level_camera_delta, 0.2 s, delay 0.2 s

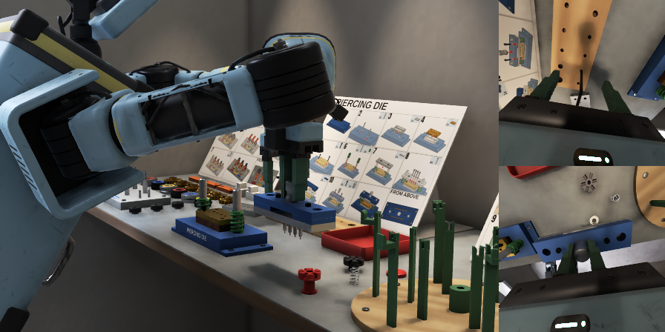R 73 241 1268, 1 100 0, 51 0 -86, 24. L 82 305 1665, 0 100 0, -87 0 -50, 80. Base. Camera 384, 0 15 99, 100 0 0

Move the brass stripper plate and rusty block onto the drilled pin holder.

R499493500500500500476 L487458485500532500500 B500500500
